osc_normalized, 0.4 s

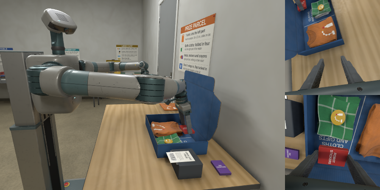R 754 -108 881, 25 0 -97, 0 100 0, 85. L 606 324 971, 14 -47 -87, -97 9 -21, 52. Base. Camera 386 -908 1302, 13 96 -26, 99 -13 1

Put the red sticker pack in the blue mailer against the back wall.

[0.144, 0.003, -0.241, 0.000, 0.000, 0.000, -0.28, 0.000, 0.000, 0.000, 0.000, 0.000, 0.000, 0.19, 0.000, 0.000, 0.000]
